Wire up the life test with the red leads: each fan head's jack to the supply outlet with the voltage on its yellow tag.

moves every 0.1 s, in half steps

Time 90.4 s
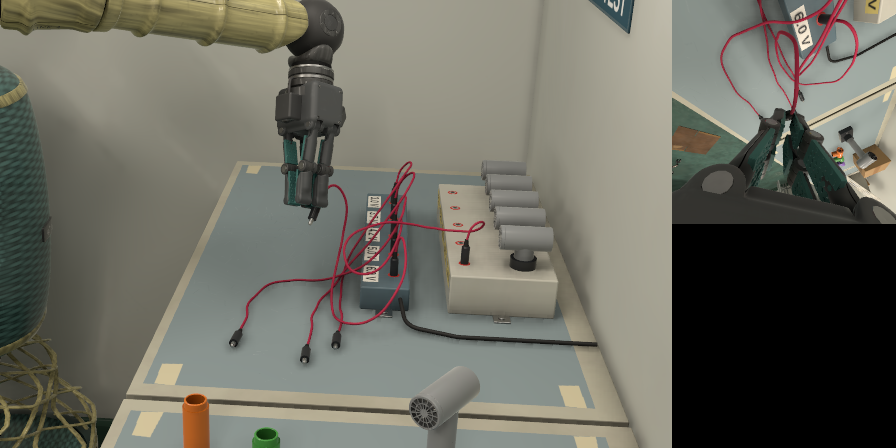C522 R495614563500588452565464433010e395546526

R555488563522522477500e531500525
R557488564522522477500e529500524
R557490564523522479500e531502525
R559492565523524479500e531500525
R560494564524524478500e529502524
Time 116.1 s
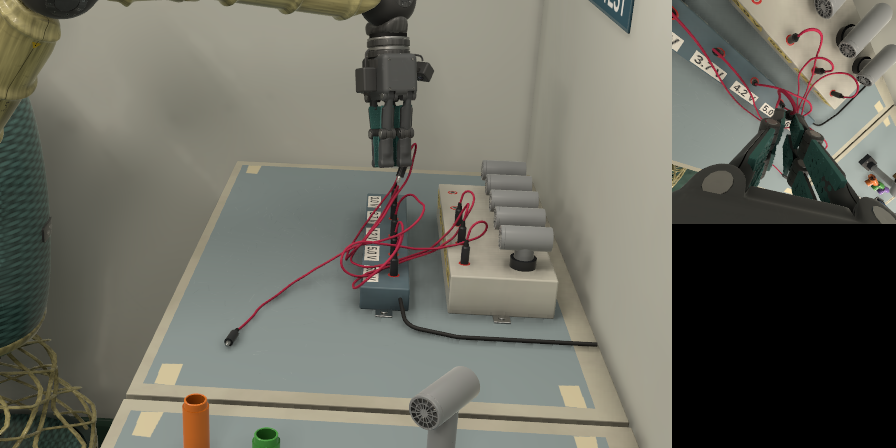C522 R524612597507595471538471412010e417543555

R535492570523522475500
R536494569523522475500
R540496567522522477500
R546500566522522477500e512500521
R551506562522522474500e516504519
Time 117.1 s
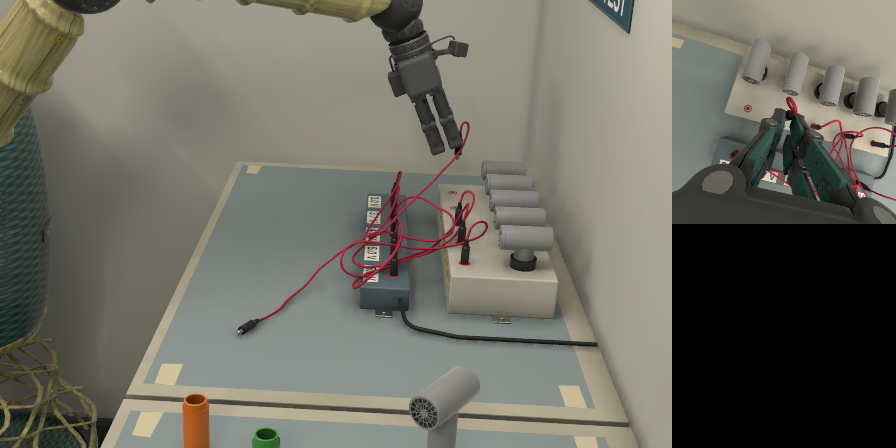C522 R547614626540592498494500400010e423543565

hold
hold
hold
hold
hold
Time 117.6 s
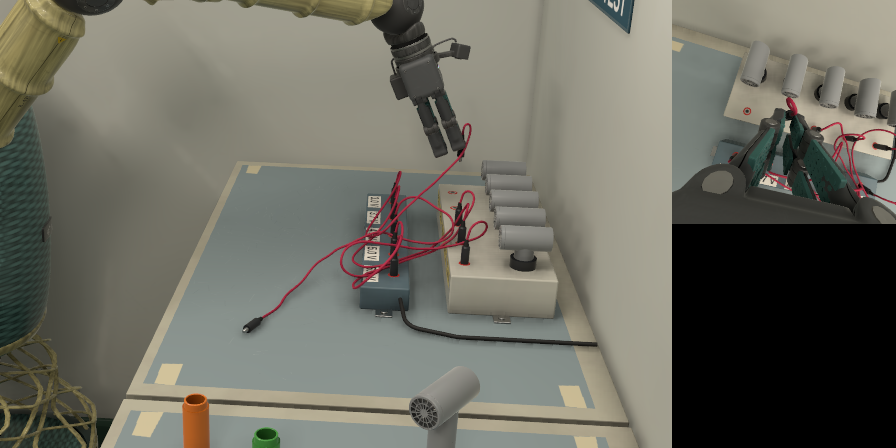C522 R548614626540591498494500400010e423543565

R498532499
R498564499e513514492
R500576500500498500500
R500564500
R496548502
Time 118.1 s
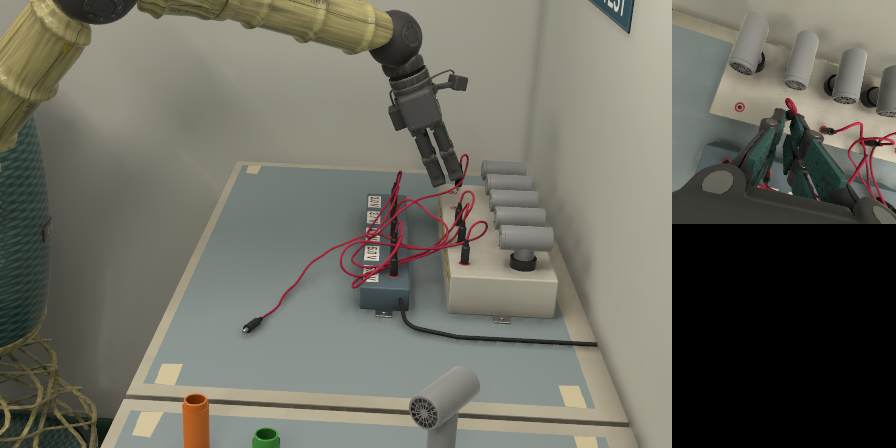C522 R547628626540592498495500400010e426546564

R499536502
R500526500
R500520500
R497520500
R497524500e508508496
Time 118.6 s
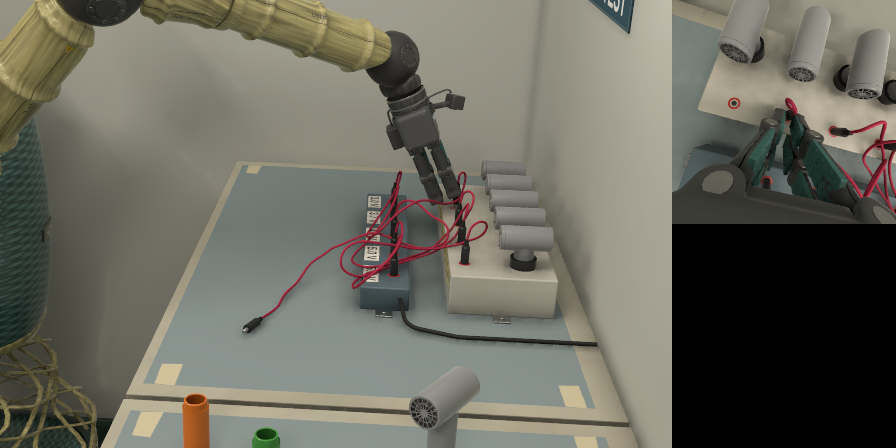C522 R547635626541591498495500400010e427546565

R500532500
R500538500
R503534500
R501526498
R501514498
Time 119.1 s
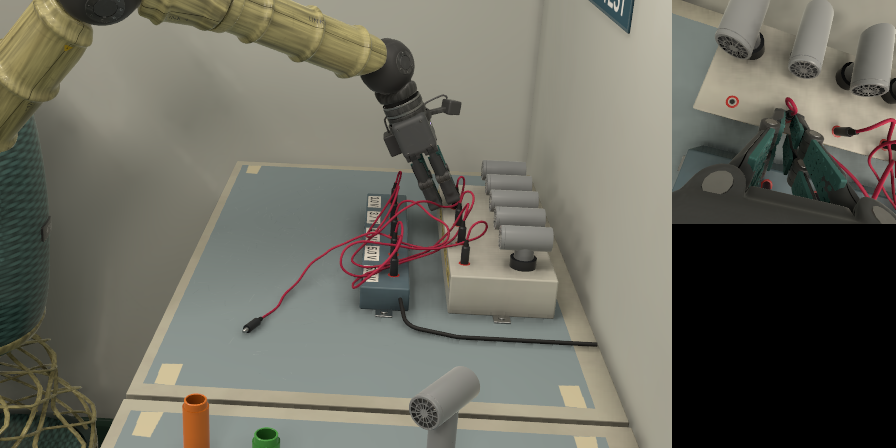C522 R547637626543590498495500400010e427546565

R501500498
R503498500
hold
hold
R500500500500500500521
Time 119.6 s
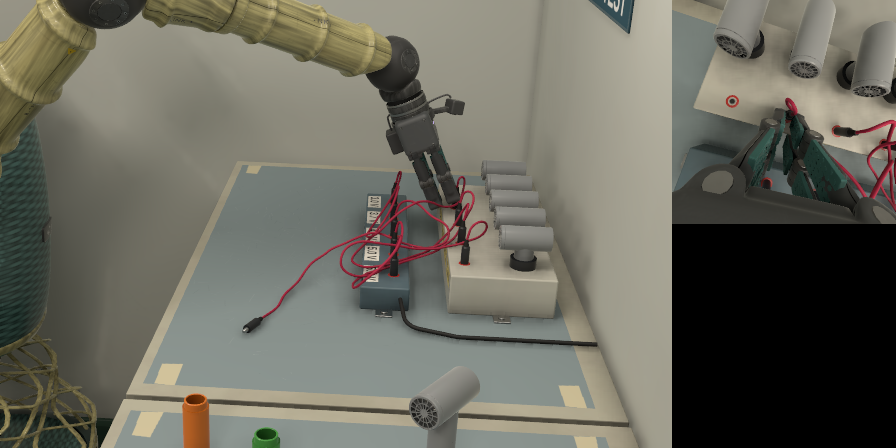C522 R547637626540592498495500400010e428547564

hold
hold
hold
R494488501498498503500
R482468497495494511500
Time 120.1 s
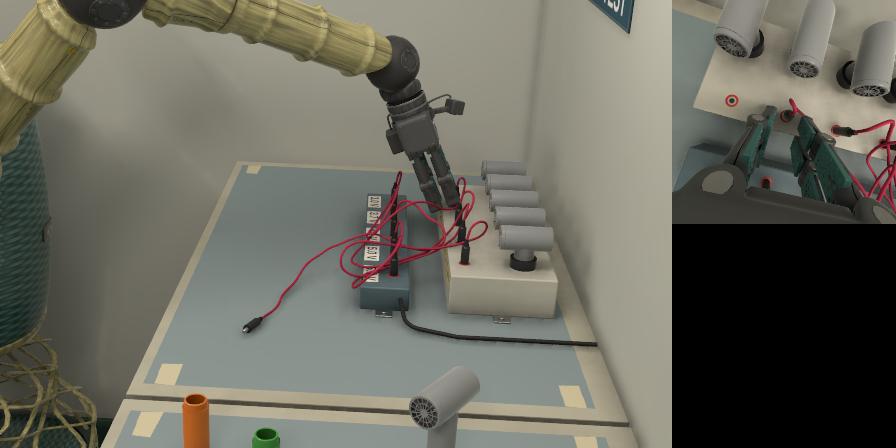C522 R547637626540592498496500400031e428547564

R467450488490490517500e491498486
R453442473485486524500
R445446460484482528500
R441452452483482530500
R440464443482482531500
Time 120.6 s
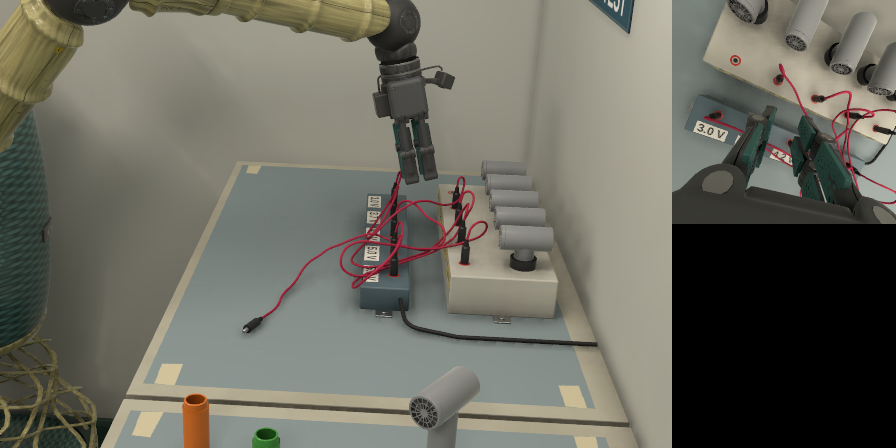C522 R536624619522597492509490401031e423545560

R441474439482482531500e486498475
R443482433483482530500
R445488430483482530500
R444492431480482530500
R445496433480482530500e490502483
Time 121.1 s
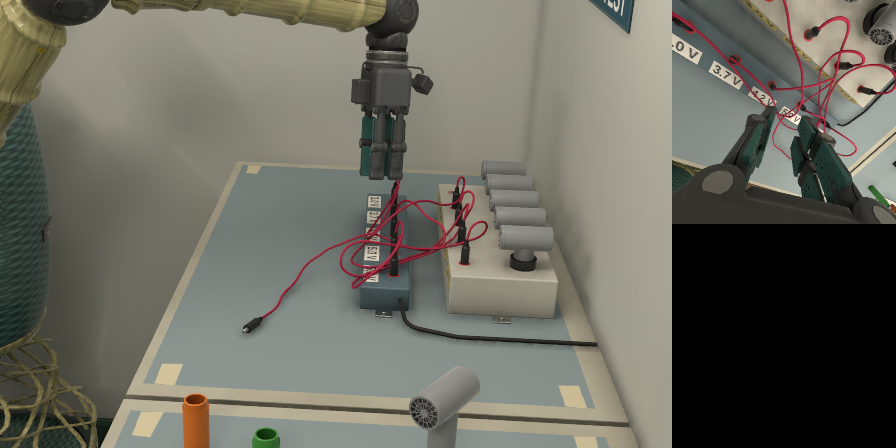C522 R519618601496597477531479407031e419544553

R448500429482482531500e493504480
R450504426482482531500e491504481
R450506429480482530500e492502484
R449506431480482530500e490502483
R453508428481482529500
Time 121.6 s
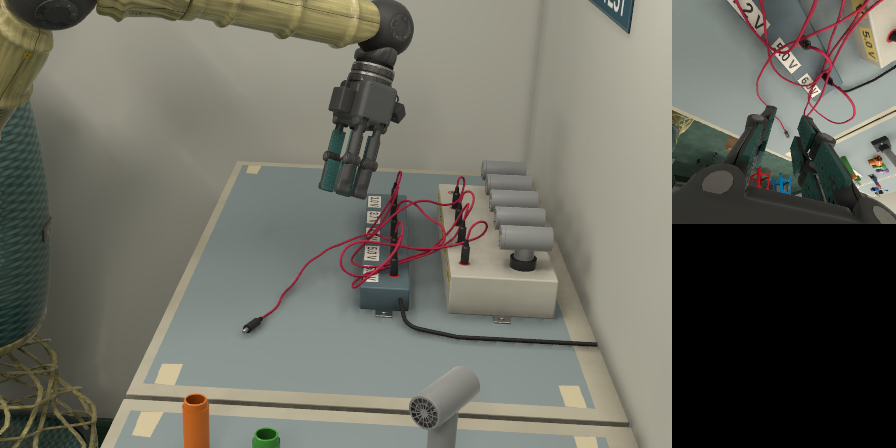C522 R505618582476589460552477418031e416545548

R452512430481482529500e485486504
R453514433482482531500e479468532
R451516434480482530500e478464543
R453520433481482529500e482470539
R455526432481480529500e486470547
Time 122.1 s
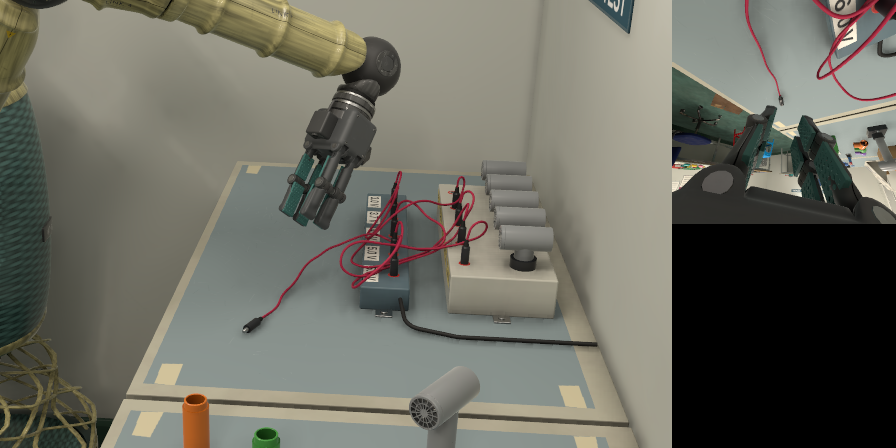C522 R493623564463573442570482431031e411539553

R457530434481480529500e491470560
R456534438481482529500e498482546
R460546443481482529500e510494540
R465560447483482530500e525500553
R474560464484482528500
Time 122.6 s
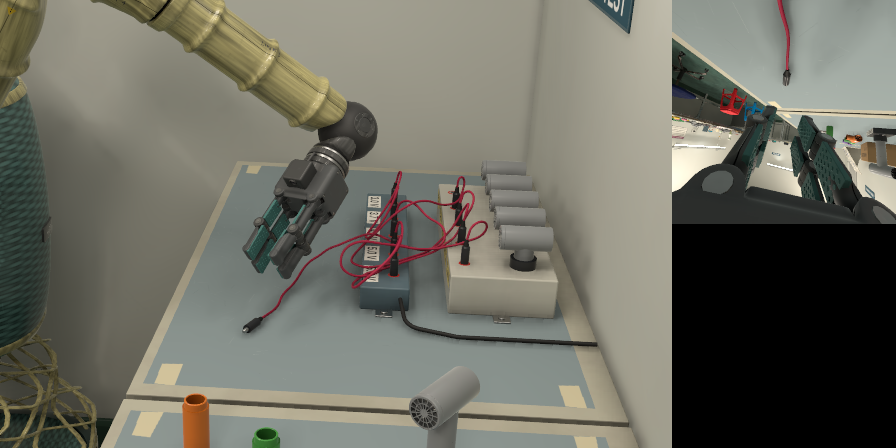C522 R482634548457552426584493446031e412535565

R484554481486484522500
R493542490489490515500
R500526497494496508500
R499510502
hold
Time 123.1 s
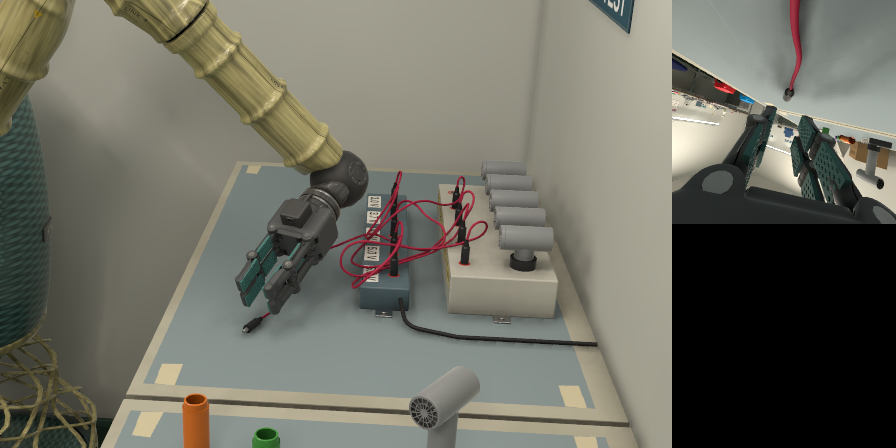C522 R480643545457540419588500453031e419538571

hold
hold
hold
hold
R494512501501498498500
R489526502501496498500
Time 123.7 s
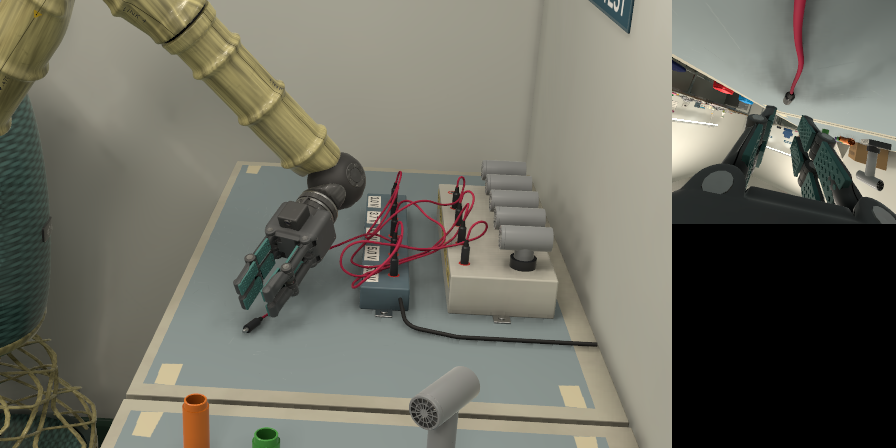C522 R479645545458541419589500454031e419538570

R490530503e509508494
R496526502
R500518500
R500510500
hold
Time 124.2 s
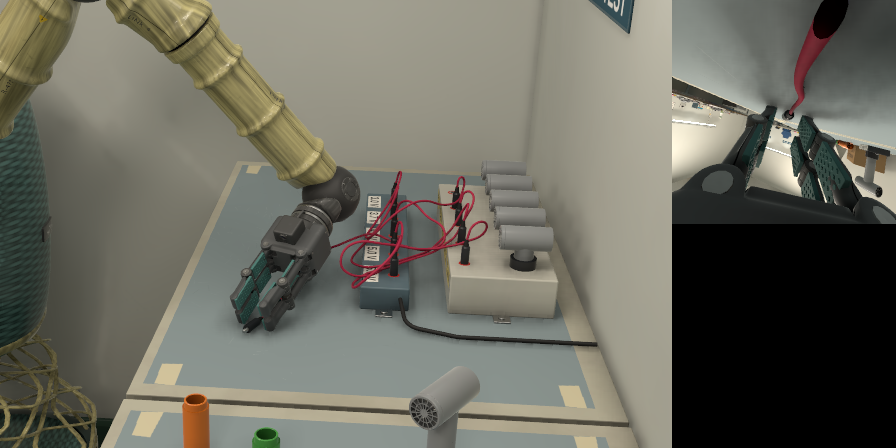C522 R478650545459541419589500454031e421540570

hold
hold
R500504500500500500490
R500504500500500500490
R500504500503500500490
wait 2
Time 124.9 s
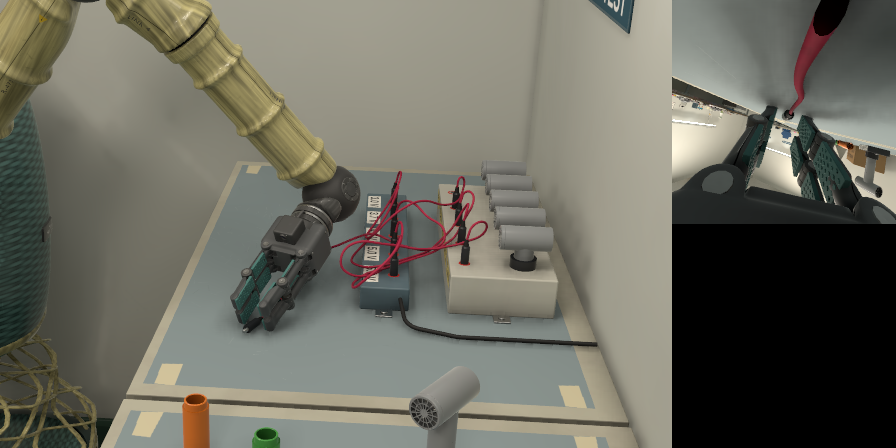C522 R478650545459541419589500455025e421540570

R500504500500500500475
hold
R500504500
hold
hold
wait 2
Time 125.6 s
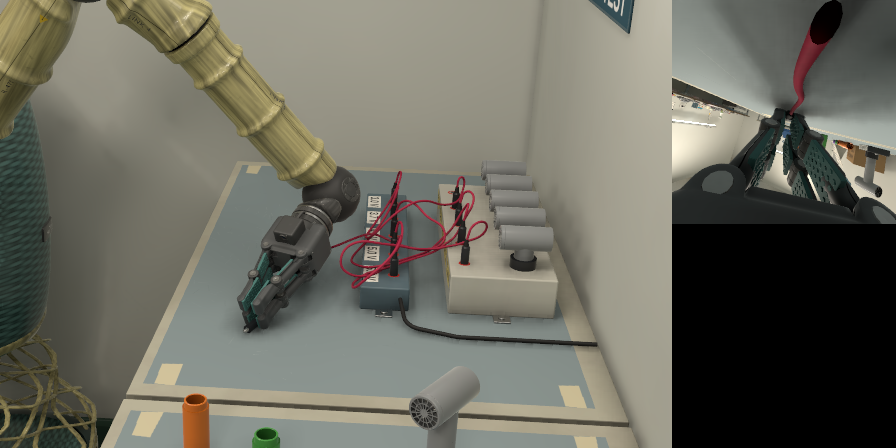C522 R478650545459541419589500455010e422540570

R504480508505504494500
R509456519511510485500e463478486
R514432535514514478500e451470482
R521424545515516473500e451470489
R529428556516518472500e460474498
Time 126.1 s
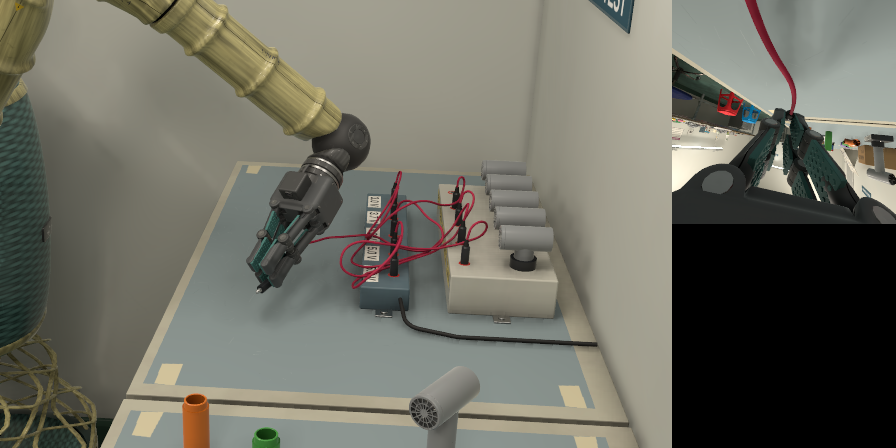C522 R482636553459556428583490445010e413535568

R534436562519520471500e470480503
R537444567517520473500e480486507
R540450571516518472500e487490511
R542458575516518472500
R543462576519518471500
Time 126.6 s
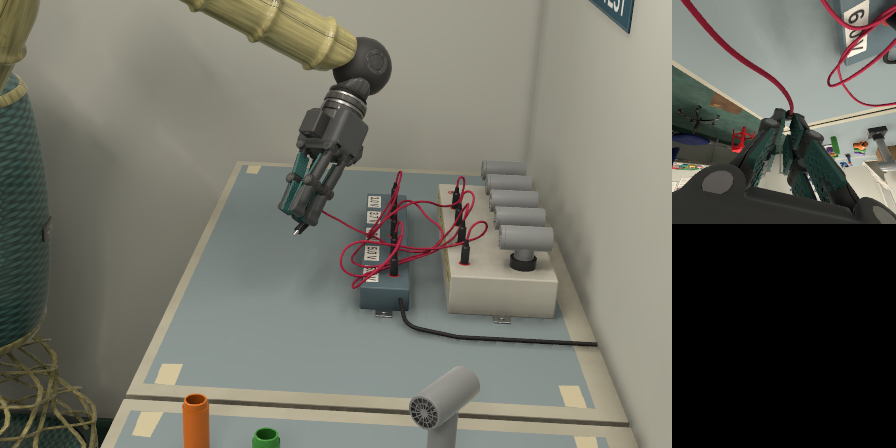C522 R492623570465574443569480431010e407531570

R545468578519518471500
R544472579517518470500e499496514
R544476582517518470500
R545480580519518471500
R547484582519518471500
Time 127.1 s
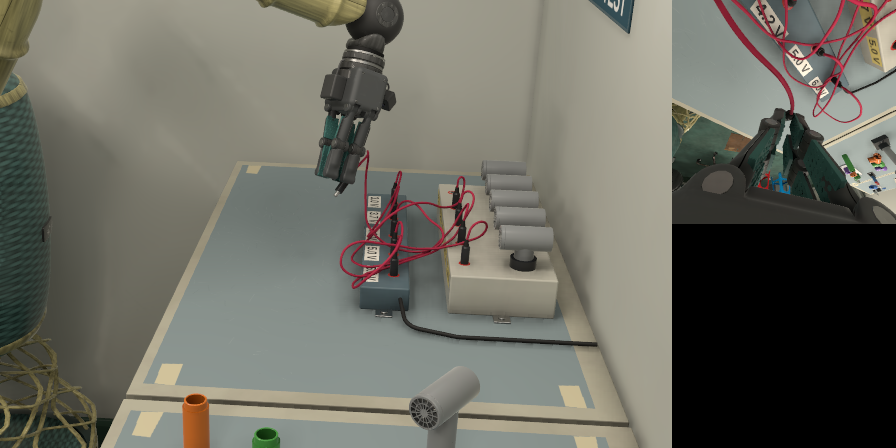C522 R504615591479590461551476417010e407529575

R548486583517518470500
R548488583517518470500e506500522
R548488583519518471500e507502520
R551490582519518471500e507500525
R553490583517520470500e506500529
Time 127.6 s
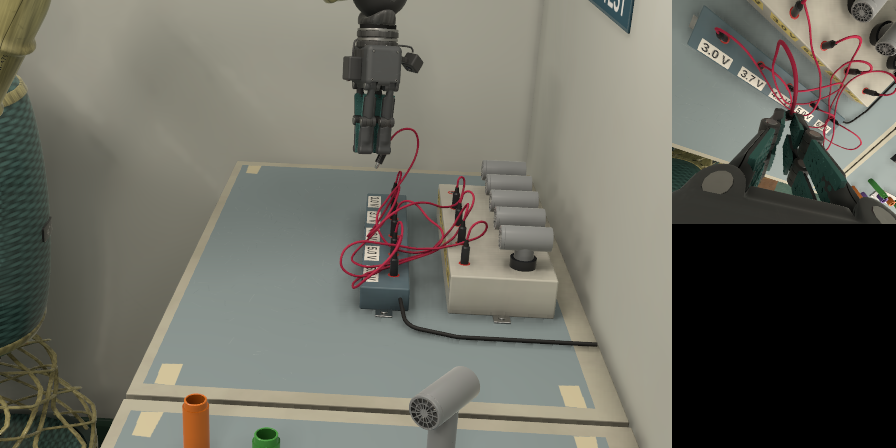C522 R517612613498597477529479407010e409529583

R554492582517518470500
R555494580519518471500
R559498578519518471500
R564502579518518469500
R570508574518518469500
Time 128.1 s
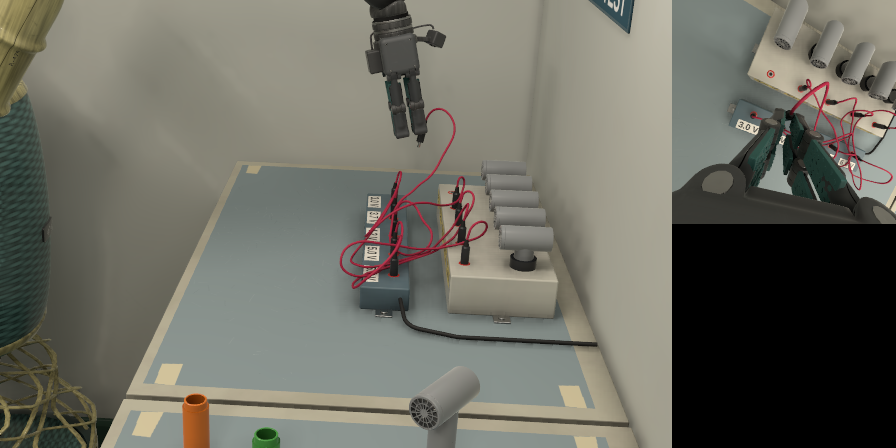C522 R535610636524597492506490401010e412530593

R570512567517518470500
R563518546515516473500
R551522528511512478500e516510519
R533516509507506488500e514508505
R518512503e509506502
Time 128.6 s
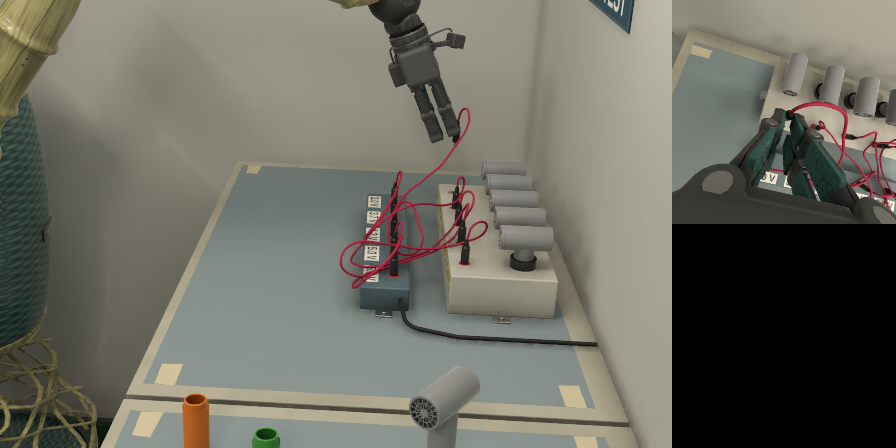C522 R548614644540592498495500400010e417533601

hold
hold
hold
R501534498501500498500
R500566500503500500500
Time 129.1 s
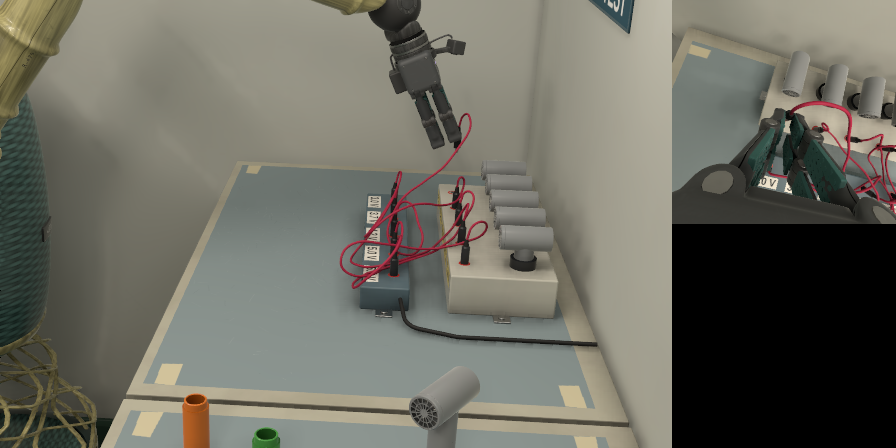C522 R548619645541591498495501400010e418533601

R502578501
R502566501
R499550502
R498536499
R498526499
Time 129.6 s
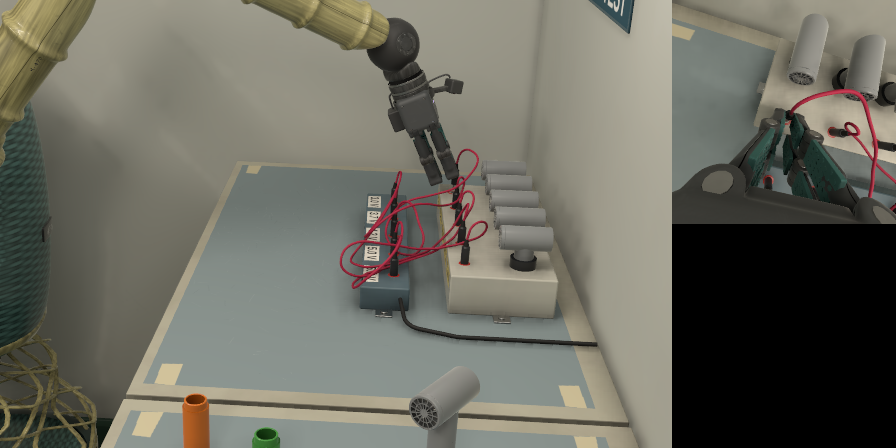C522 R548634645541591499495501400010e422536603

R500520500
R500520500
R499530502
R500540500
R502548501
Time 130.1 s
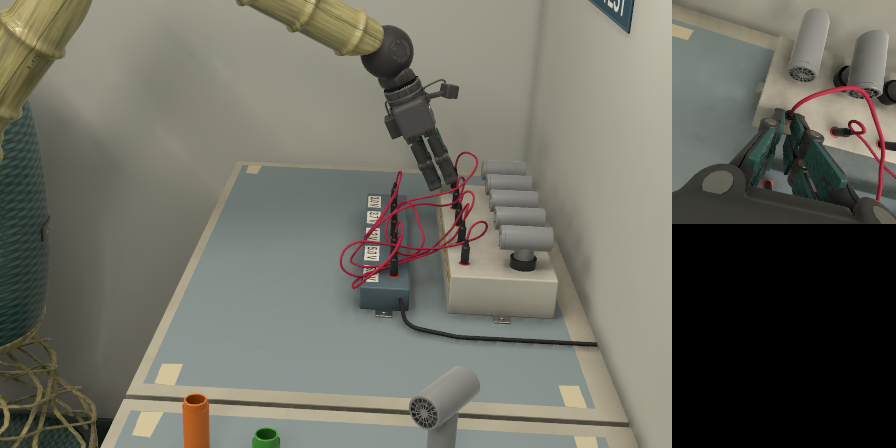C522 R548636644544590499495501400011e421536604

R502546501e523520492
R503524502e515512489
R502502501501500498500
hold
hold
hold
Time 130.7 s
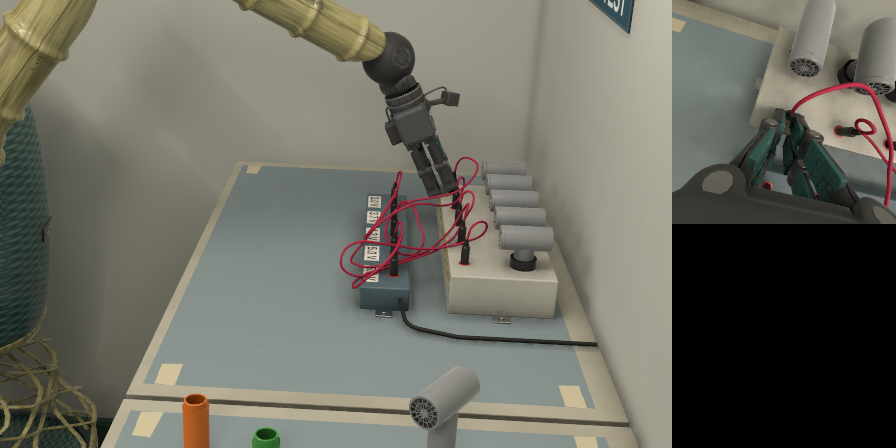C522 R548638644542591498494501400010e422537605

hold
R500500500500500500500
hold
hold
hold
R500500500500500500521
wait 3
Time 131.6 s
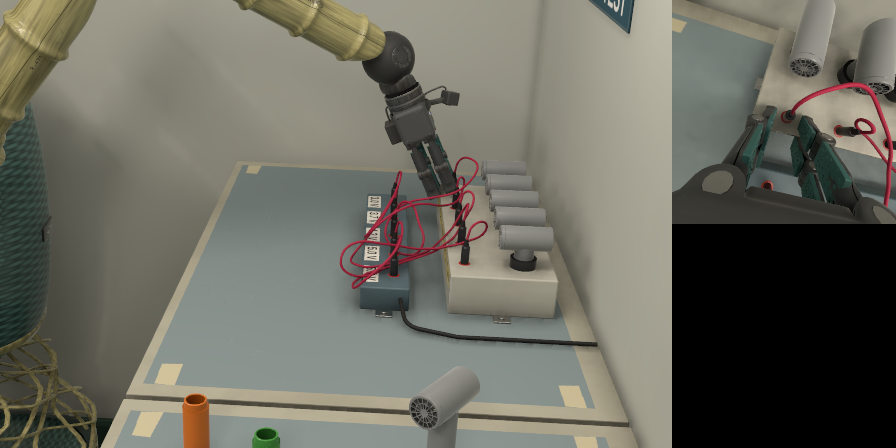C522 R548638644542591498494501400031e422536605

R499498502
R492480501
R479456502
R459434502
R445426504
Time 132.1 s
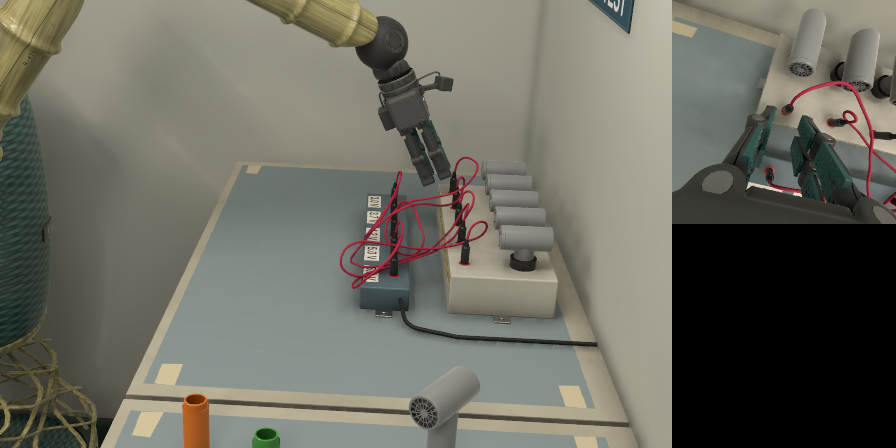C522 R544630644542591498494501400031e416532604

R435430504
R428436504500500500540
R420446504499500502540e424462482
R415454504499500502540
R412464505499500502540
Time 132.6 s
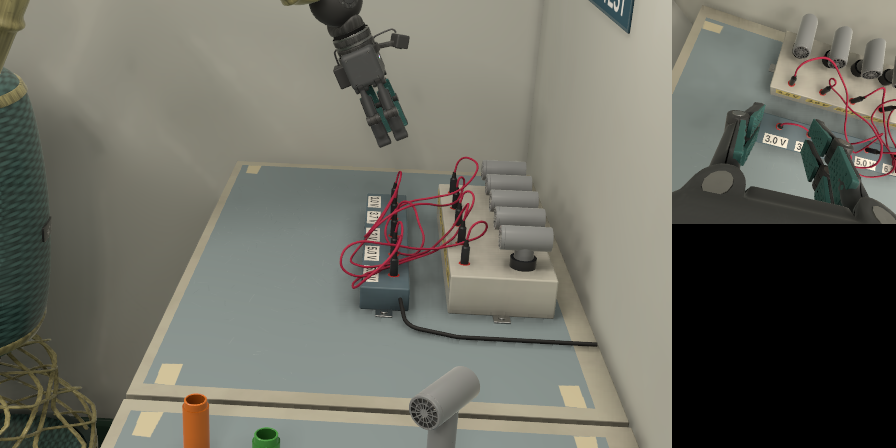C522 R524614646543590498494500400071e396522601

R412470505500500500540
R425478504500500500526
R444488501500500503500
R469496502
R486498502
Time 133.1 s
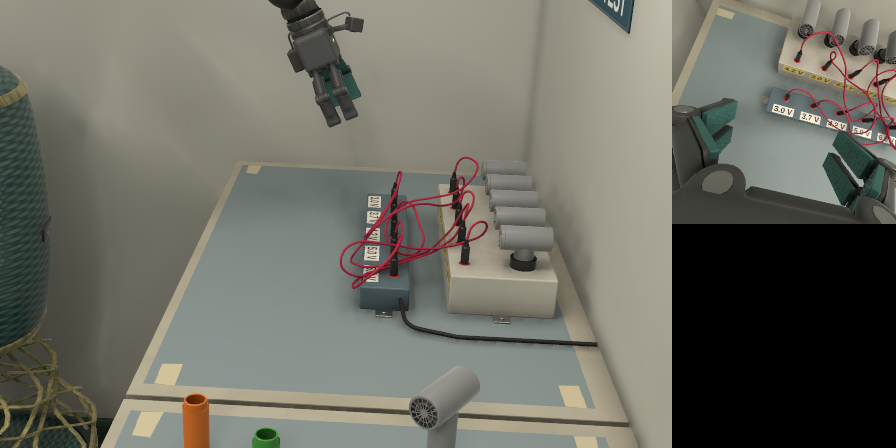C522 R507609647543590498494500400112e380516600

hold
R499500502
hold
hold
hold
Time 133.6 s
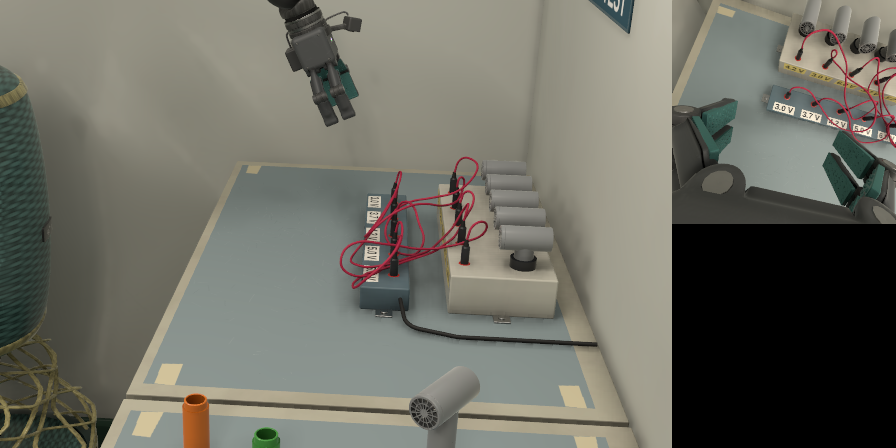C522 R506609647542591498494500400112e380516600

hold
hold
hold
hold
hold
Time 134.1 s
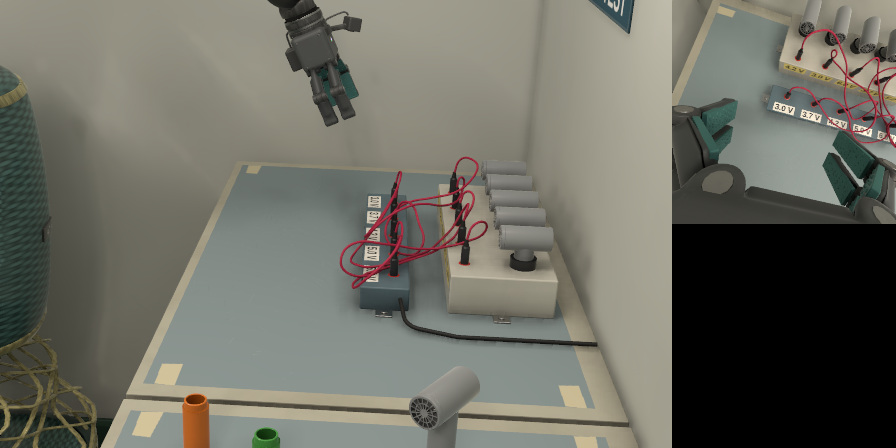C522 R506609647542591498494500400112e380516600

done
